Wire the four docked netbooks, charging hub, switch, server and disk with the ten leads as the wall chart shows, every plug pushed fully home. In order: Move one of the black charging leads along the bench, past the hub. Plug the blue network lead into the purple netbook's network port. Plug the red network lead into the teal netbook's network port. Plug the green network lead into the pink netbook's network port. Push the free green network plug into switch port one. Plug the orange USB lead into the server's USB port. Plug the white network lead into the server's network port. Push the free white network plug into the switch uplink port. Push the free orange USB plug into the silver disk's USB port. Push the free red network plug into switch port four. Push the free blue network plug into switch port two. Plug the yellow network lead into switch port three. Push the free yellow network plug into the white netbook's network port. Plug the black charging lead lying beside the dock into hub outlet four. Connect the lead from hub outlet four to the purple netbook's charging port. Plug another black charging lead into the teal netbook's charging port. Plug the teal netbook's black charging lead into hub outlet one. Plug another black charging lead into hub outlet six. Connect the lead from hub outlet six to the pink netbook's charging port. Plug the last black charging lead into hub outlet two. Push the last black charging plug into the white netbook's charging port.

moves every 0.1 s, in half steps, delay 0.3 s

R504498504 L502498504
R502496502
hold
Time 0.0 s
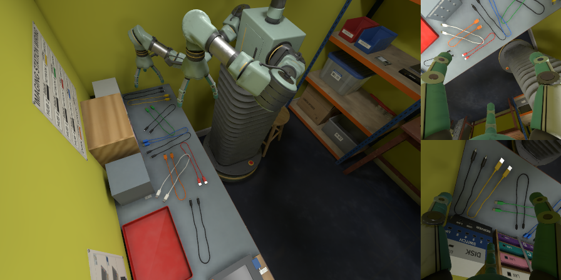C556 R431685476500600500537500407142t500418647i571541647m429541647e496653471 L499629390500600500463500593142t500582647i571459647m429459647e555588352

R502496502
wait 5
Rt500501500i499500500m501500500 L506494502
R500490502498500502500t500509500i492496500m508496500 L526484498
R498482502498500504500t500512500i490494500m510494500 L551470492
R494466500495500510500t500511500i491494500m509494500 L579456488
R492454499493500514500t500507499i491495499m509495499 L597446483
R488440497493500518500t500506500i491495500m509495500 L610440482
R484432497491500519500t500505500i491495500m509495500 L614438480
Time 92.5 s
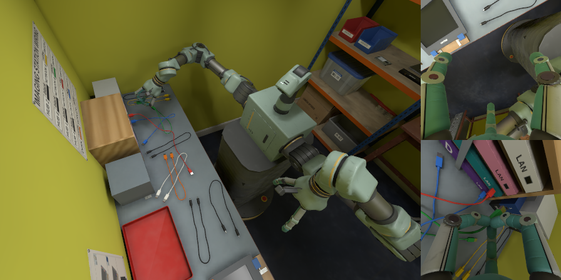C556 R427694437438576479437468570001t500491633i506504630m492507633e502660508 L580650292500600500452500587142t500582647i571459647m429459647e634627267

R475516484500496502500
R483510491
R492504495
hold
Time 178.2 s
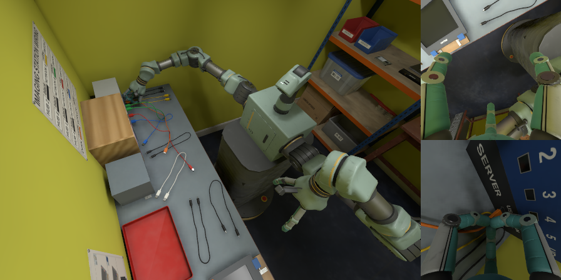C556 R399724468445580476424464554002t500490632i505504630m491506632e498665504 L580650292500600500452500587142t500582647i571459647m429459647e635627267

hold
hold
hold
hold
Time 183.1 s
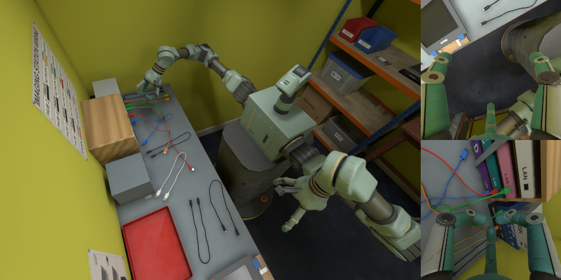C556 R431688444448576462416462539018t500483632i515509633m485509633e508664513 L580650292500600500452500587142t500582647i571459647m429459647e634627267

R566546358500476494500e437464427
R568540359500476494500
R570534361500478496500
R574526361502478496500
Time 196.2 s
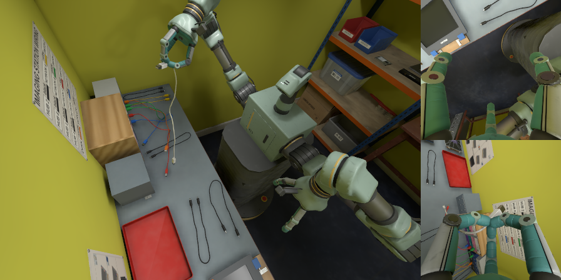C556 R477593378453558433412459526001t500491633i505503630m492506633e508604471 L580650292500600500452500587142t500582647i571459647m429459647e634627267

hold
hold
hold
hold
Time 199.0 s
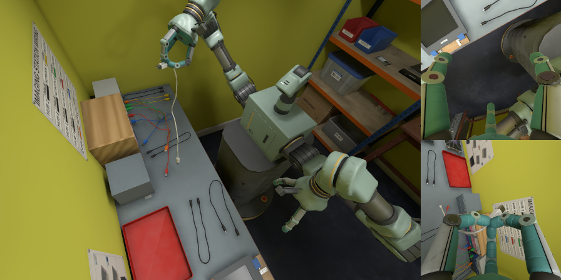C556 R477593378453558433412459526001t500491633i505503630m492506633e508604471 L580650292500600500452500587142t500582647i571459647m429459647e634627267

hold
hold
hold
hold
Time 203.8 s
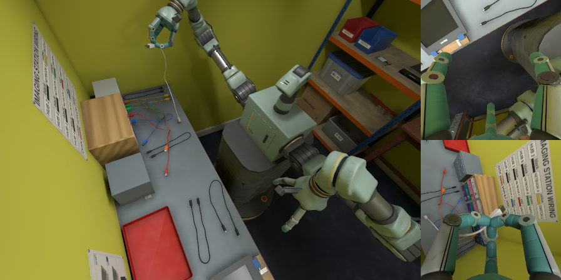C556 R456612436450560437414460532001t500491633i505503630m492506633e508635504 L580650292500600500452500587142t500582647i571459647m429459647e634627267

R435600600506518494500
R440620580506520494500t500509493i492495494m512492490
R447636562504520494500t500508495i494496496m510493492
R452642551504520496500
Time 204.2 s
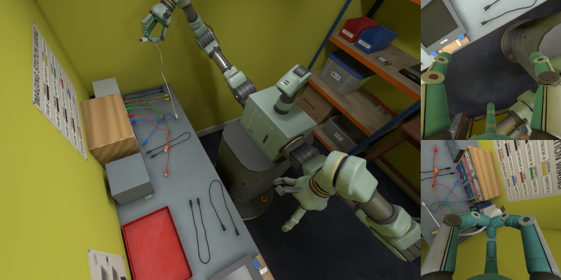C556 R444621461446563445416462539001t500491633i505503630m492506633e510641509 L580650292500600500452500587142t500582647i571459647m429459647e634627267

R453646543504518496500
R453648539504518494500
R451650535504518494500
R452650533504518494500
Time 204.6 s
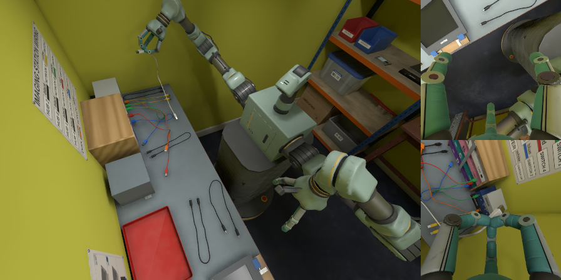C556 R434643471442566453420463547001t500491633i505503631m492506633e511655514 L580650292500600500452500587142t500582647i571459647m429459647e634627267

R450650526504516494500
R448650522502516494500t500509494i492495494m511492491
R445650516502516496500t500510493i491494493m513491489
R443648514502516496500t500510492i490494492m514490488
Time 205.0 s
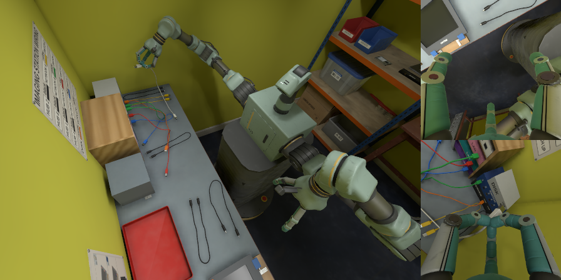C556 R426665477440569460423465553001t500491633i505503631m492506634e515667518 L580650292500600500452500587142t500582647i571459647m429459647e634627267

R441642510502514496500
R441632508502512496500t500511492
R442620504502510498500
R444604500502508498500
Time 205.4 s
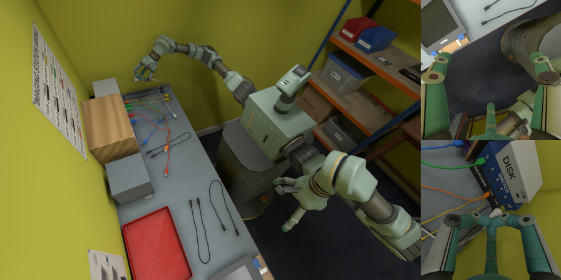C556 R416694480439572467428466560000t500491633i505503631m492506634e517671519 L580650292500600500452500587142t500582647i571459647m429459647e634627267

R448586496
R454568493
R462552493
R472536494t500509494i492495494m512491490
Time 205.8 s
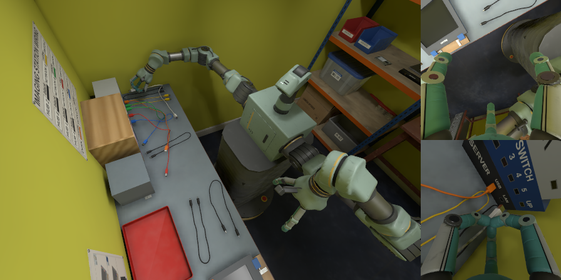C556 R407712481439573471430467563000t500491633i505503631m492506634e511669516 L580650292500600500452500587142t500582647i571459647m429459647e634627267

R484522497t500508494i493496495m510492491
R494508498
hold
hold
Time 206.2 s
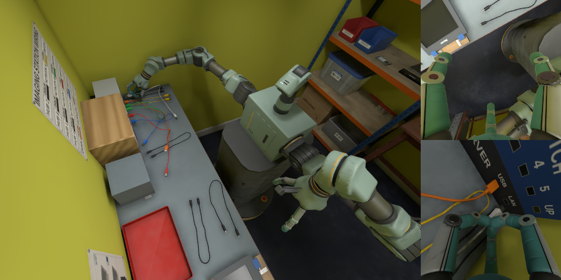C556 R399723480439574471431467564000t500491633i505503631m492506634e505668510 L580650292500600500452500587142t500582647i571459647m429459647e634627267

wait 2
R502496498
R502494496
R504494496
R504494496
hold
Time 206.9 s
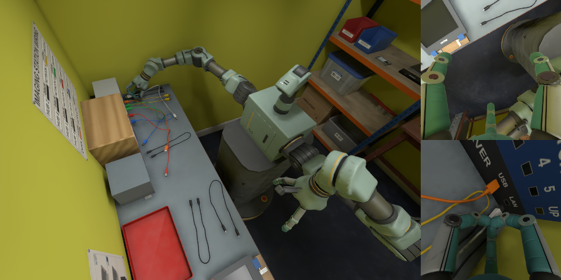C556 R399724480439574472431467564000t500491633i505503631m492506634e503668509 L580650292500600500452500587142t500582647i571459647m429459647e635627267

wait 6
R500496498498500502500
R498494498
R496494496500500504500
R494492496500500504500
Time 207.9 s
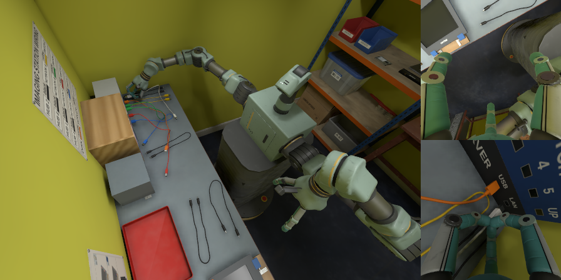C556 R399724480439574472431467564000t500491633i505503631m492506634e503668509 L580650292500600500452500587142t500582647i571459647m429459647e635627267

R494494494500500504500
R492494493
R494496496
R494498498500500502500
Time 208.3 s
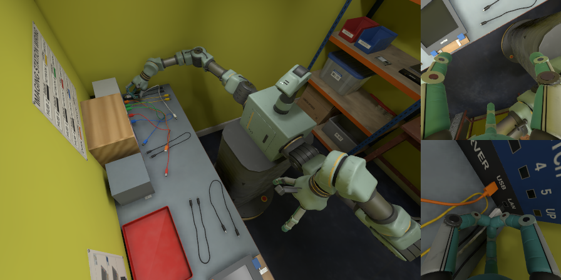C556 R398723479438573471431466564000t500491633i505503631m492506634e503668509 L580650292500600500452500587142t500582647i571459647m429459647e635627267

R496498500
R496498500
R498498500
R498500500
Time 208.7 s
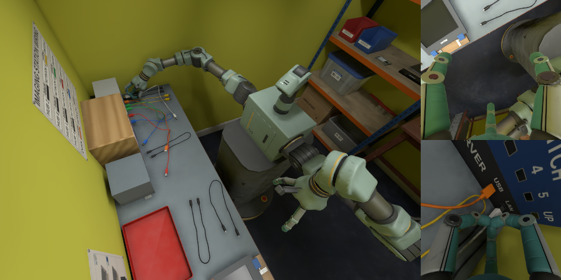C556 R397723479437572471432466564000t500491633i505503631m492506634e502668508 L580650292500600500452500587142t500582647i571459647m429459647e635627267

R498498500
R498496498
R498494496
R498492496
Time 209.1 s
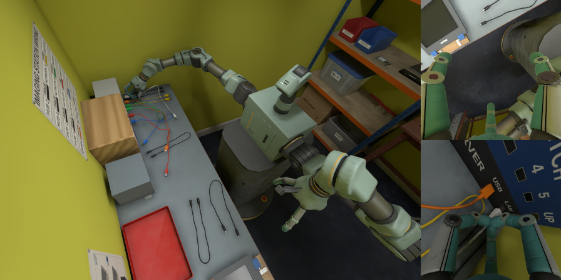C556 R396724479436571471432466564000t500491633i505503631m492506634e501668508 L580650292500600500452500587142t500582647i571459647m429459647e635627267

R496492494
R494494494i493495494m511492491
Rt500509493i492495493m512491490
Rt500510492i490494492m514491488
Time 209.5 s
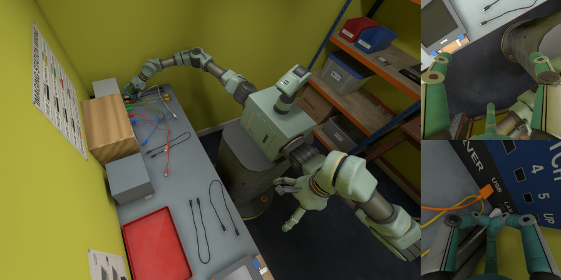C556 R395724478436572471432466564001t500491633i505503631m492506634e501668507 L580650292500600500452500587142t500582647i571459647m429459647e635627267

Rt500511492
hold
hold
R496494494
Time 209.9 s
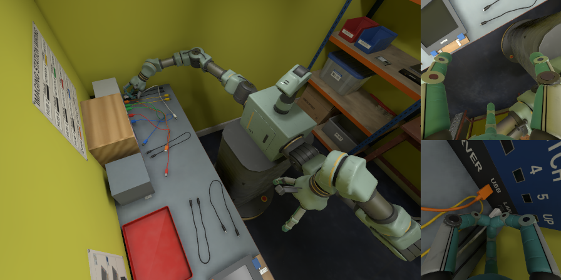C556 R395724478437572471432466565000t500491633i505503631m492506634e500667507 L580650292500600500452500587142t500582647i571459647m429459647e634627267

R493492491
R491492489
R489492489
R489492489
R485492487
R483492487
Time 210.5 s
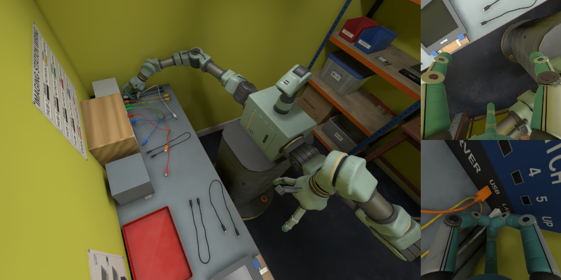C556 R394723478437572471432466565000t500491633i505503631m492506634e500667506 L580650292500600500452500587142t500582647i571459647m429459647e634627267

R481494485
R479494484
R483494487
R481492487
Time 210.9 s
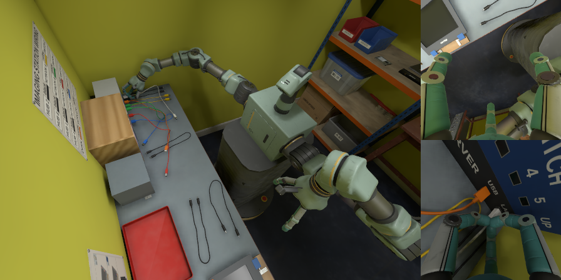C556 R393723477437572471432466565000t500491633i505503631m492506634e499667505 L580650293500600500452500588142t500582647i571459647m429459647e634627267

hold
hold
hold
R493494491
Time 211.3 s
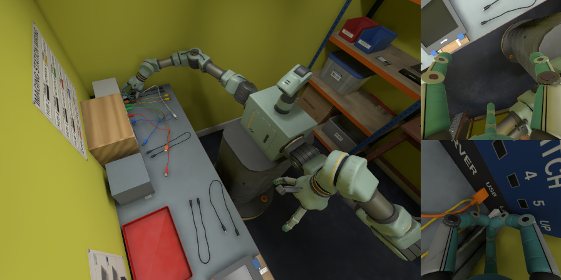C556 R392723477437572471432466565001t500490633i505502630m491505633e497667503 L581650292500600500452500588142t500582647i571459647m429459647e634627267

R502494494t500508495i495498496m510495492
R502494494t500500498i504503500m501500497
R504492494t500494500i510506502m495503499
R521478493t500492501i510506503m494504500
R540464495500506500500t500494501m494504501
R552460498500518498500
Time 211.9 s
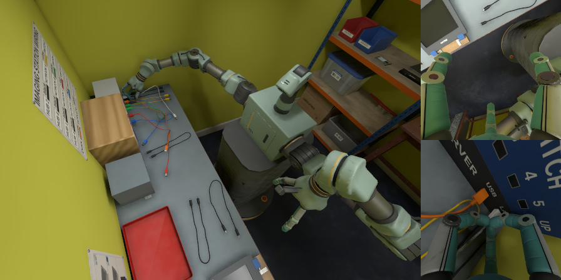C556 R392723477437572471432466564002t500490632i505503630m491505633e498667504 L580650292500600500451500587142t500582647i571459647m429459647e634627267

R552464496500534498500
R549468491500548498500m501499500
R549468489500560498500
R549464485500572498500
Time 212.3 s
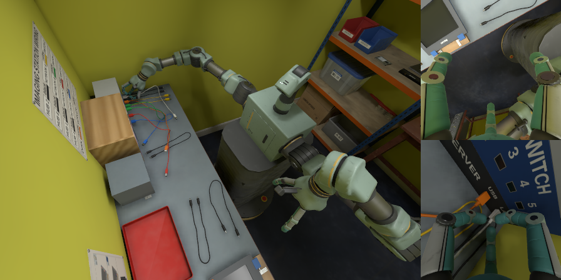C556 R395720476436572472433466565019t500483633i514508633m485509633e502667508 L580650292500600500451500587142t500582647i571459647m429459647e635627267

R551462486500580498500
R551460482500586500500
R554462480500590500500
R552466478500592498500
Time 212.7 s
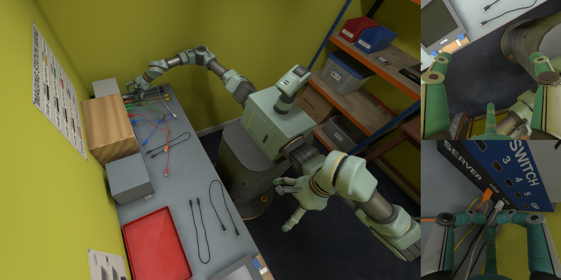C556 R404716475433573490451467581019t500483633i515509633m485509633e507667512 L580650292500600500452500587142t500582647i571459647m429459647e634627267

R550470476500592498500e431442421
R548476473500594496500e429434407
R546478475498594496500e433430399
R546480475498594496500e437440395
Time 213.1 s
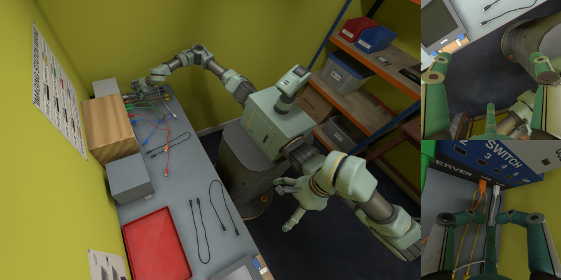C556 R413710473438574525499467595019t500483633i515509633m485509633e501662507 L580650292500600500452500587142t500582647i571459647m429459647e634627267

R544480477498592496500
R544482477498592498500
R542484477498592498500
R542484479498592498500
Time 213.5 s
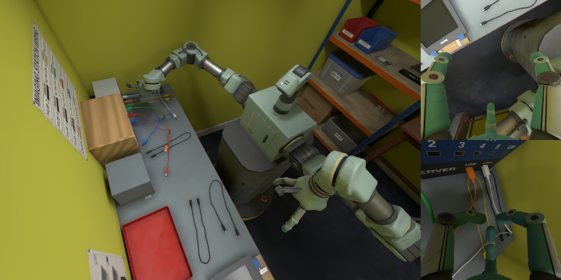C556 R421707470460576551546468583019t500483633i515509633m485509633e490652492 L580650292500600500452500587142t500582647i571459647m429459647e635627267

R542484479496592500500
R541486481496592500500
R541488481496590500500
R539490483496590500500
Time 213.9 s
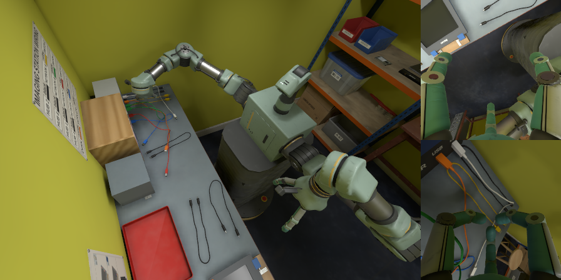C556 R427705467487577563578468554019t500483633i515509633m485509633e483647478 L580650292500600500452500587142t500582647i571459647m429459647e635627267

R539490483496590502500
R541490485498590502500
R541490485498590502500
R543492485498592502500e500500498
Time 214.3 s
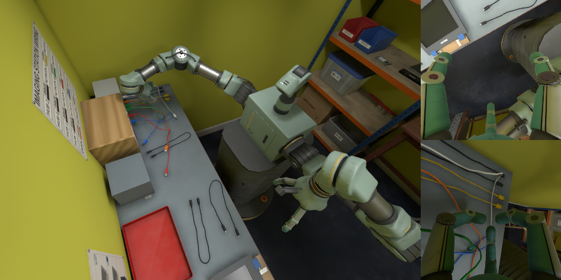C556 R436703463524578558595469503019t500483633i515509633m485509633e480645468 L580650292500600500452500587142t500582647i571459647m429459647e635627267

R543492485498592504500
R545492487498592504500
R547494487498590504500
R549498487498590502500e528530584
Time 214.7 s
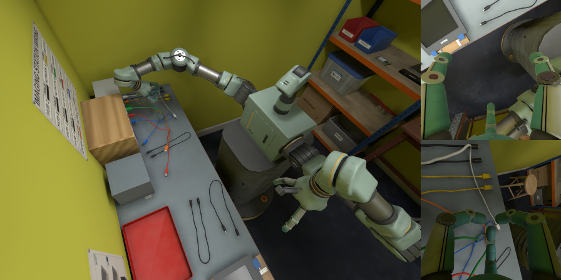C556 R443702460548579538585470456019t500483633i515509633m485509633e479646466 L580650292500600500452500587142t500582647i571459647m429459647e635627267

R551500486500590502500e537538597
R553502484500590502500e545552605
R553504482500590502500e552568610
R553510484500588502500
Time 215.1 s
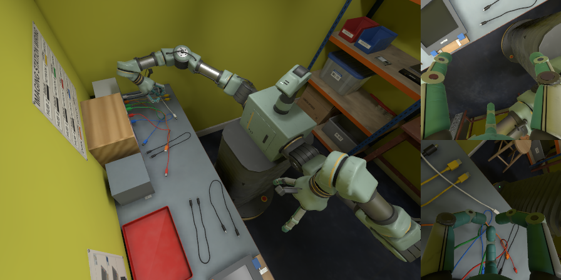C556 R450701457558581509553471420019t500483633i515509633m485509633e482648476 L580650292500600500452500587142t500582647i571459647m429459647e635627267

R553516486502586502500
R547524487502582502500
R539530489502576502500
R529532492502566502500
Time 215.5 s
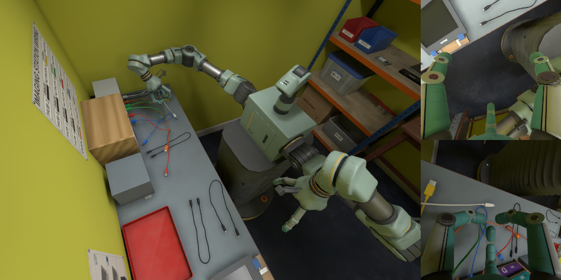C556 R459703453554582480509471405019t500483633i515509633m485509633e491658494 L580650292500600500452500587142t500582647i571459647m429459647e635627267

R518534495500558502500
R510532497500548500500
R506530498500540500500
R504526500500528500500
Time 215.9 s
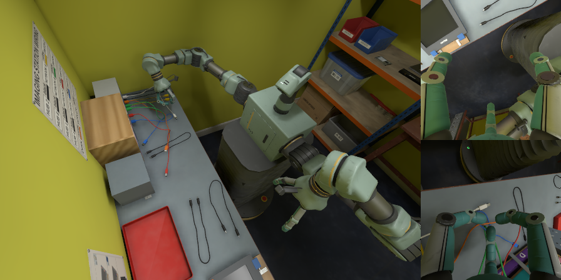C556 R465708451540583461469472409019t500483633i515509633m485509633e502667508 L580650292500600500452500587142t500582647i571459647m429459647e635627267

R504522500500518500500
R502514500
hold
hold
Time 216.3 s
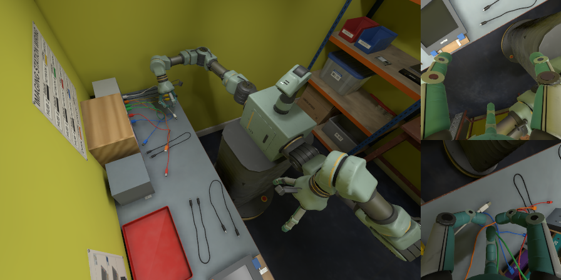C556 R465714450529583453448472419019t500483633i515509633m485509633e509669514 L580650292500600500452500587142t500582647i571459647m429459647e634627267

hold
R504498500
hold
hold
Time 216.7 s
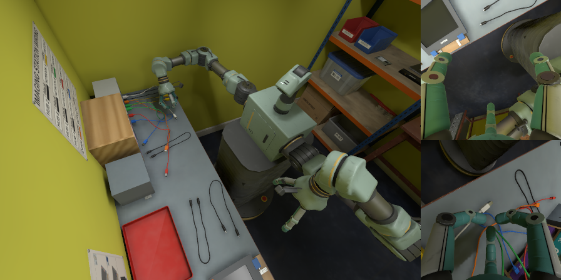C556 R465716450528583452445472421019t500483633i515509633m485509633e510670514 L580650292500600500452500587142t500582647i571459647m429459647e634627267

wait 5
R500498500
hold
hold
hold
R507516482500498502500
R513534463502496502500
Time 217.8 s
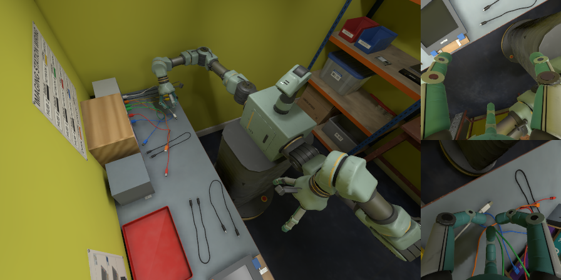C556 R465716450528583452445472421019t500483633i515509633m485509633e510670514 L580650292500600500452500587142t500582647i571459647m429459647e634627267

R517548453502494502500
R515552457
R510544471500496500500
R507536484
hold
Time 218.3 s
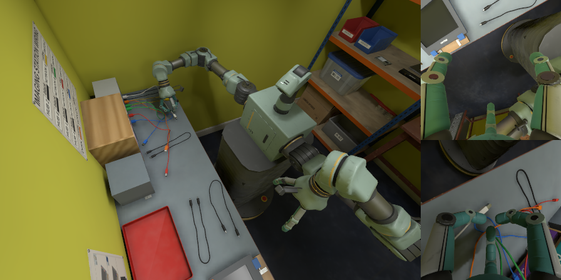C556 R466719447528584453447472420019t500483633i515509633m485509633e508670513 L580650292500600500452500587142t500582647i571459647m429459647e634627267

R504510500
R504504502
R506502502
R510502505
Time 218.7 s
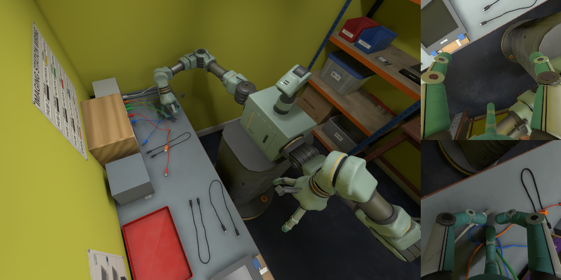C556 R468727442529584454448473419018t500484632i515509633m485509633e507671512 L580650292500600500452500587142t500582647i571459647m429459647e634627267

R512502507t500497503
R513502509
R515502509t500496504
R515502509t500495504
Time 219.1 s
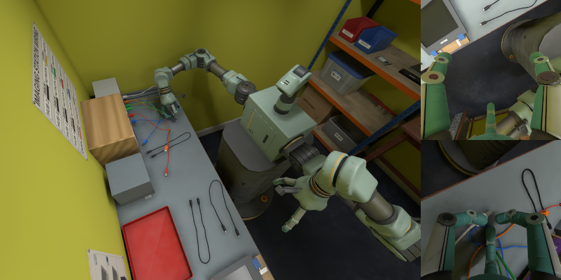C556 R468727442529584454448473419017t500485631i515509633m485509633e507671512 L580650292500600500452500587142t500582647i571459647m429459647e634627267

R514500507t500495504
R513498509t500495504
R513490509
R509474515
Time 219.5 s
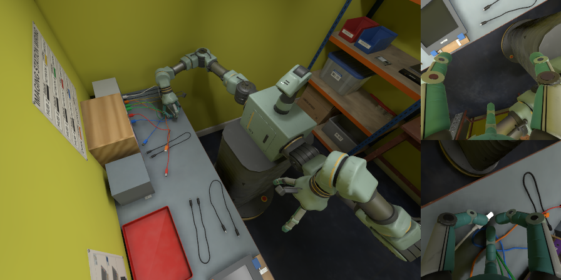C556 R470727443529584454448473419017t500485632i515509633m485509633e509671514 L580650292500600500452500587142t500582647i571459647m429459647e634627267

R503454518t500500499
R494446528t500502498
R485448537t500503498
R481458537
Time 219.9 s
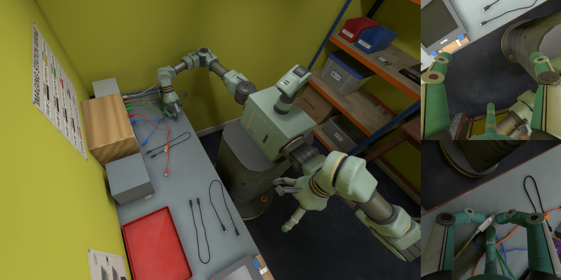C556 R472726445529584454448473419020t500480635i515509633m485509633e511671515 L580650292500600500452500587142t500582647i571459647m429459647e634627267

R484468533t500501499
R491480519
hold
R500494504
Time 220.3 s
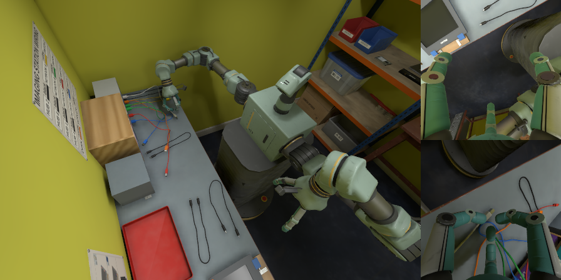C556 R470719449529584453448473419019t500482633i515509633m485509633e512670516 L580650292500600500452500587142t500582647i571459647m429459647e634627267

hold
hold
hold
hold
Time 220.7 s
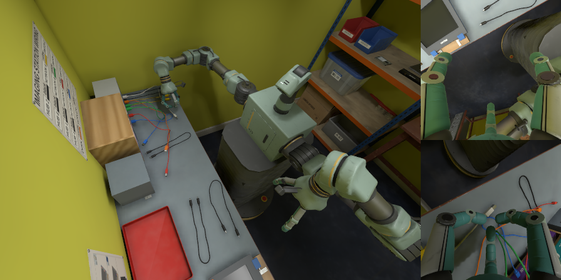C556 R468716453529584453448473419018t500483633i515509633m485509633e512670516 L580650292500600500452500587142t500582647i571459647m429459647e634627267

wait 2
R503512482500496502500
R503524464500492502500
R504536450500488500500
R502538450502488500500
R503538458502488500500
R504536468
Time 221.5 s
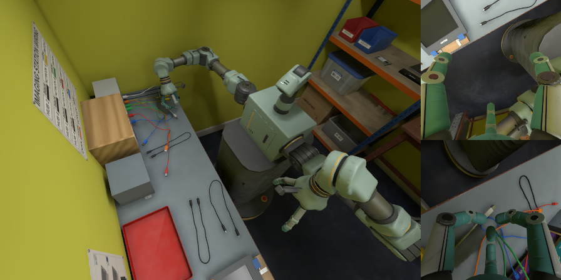C556 R468717452529584454449472418018t500483633i515509633m485509633e511670515 L580650292500600500452500587142t500582647i571459647m429459647e634627267

R503532482
R503526490
hold
R502508500
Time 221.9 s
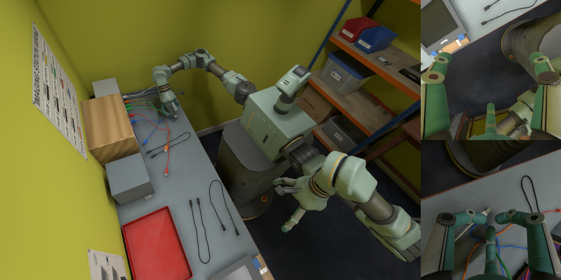C556 R469725443532584457455473415018t500483633i515509633m485509633e506671511 L580650292500600500452500587142t500582647i571459647m429459647e634627267

R502506502
R506504504t500497503
R508504507t500496504
R511504509t500495505
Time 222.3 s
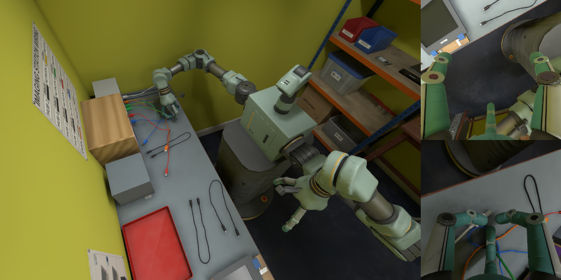C556 R469727442532584457456473414017t500485630i515509633m485509633e505672511 L580650292500600500452500587142t500582647i571459647m429459647e634627267

R513504509
R515504511t500493506
R515504511t500492507
R513504511t500492507
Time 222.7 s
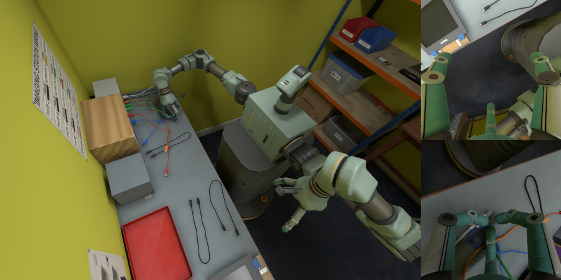C556 R469728443532584457456473414016t500487630i515509633m485509633e506672511 L580650292500600500452500587142t500582647i571459647m429459647e634627267

R513500511t500492506
R511494511t500492506
R507476515
R501456518498498500500t500499500
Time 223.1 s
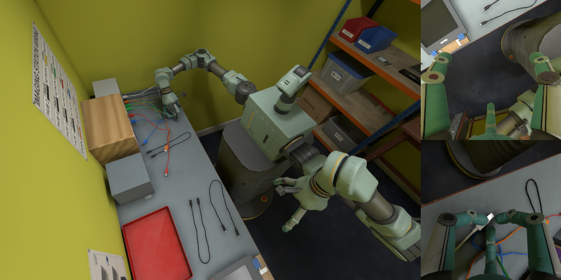C556 R471727444532584457456473414017t500485632i515509633m485509633e507672513 L580650292500600500452500587142t500582647i571459647m429459647e634627267

R492444527t500504497
R483446535t500505496
R479454535t500504497
R480466531
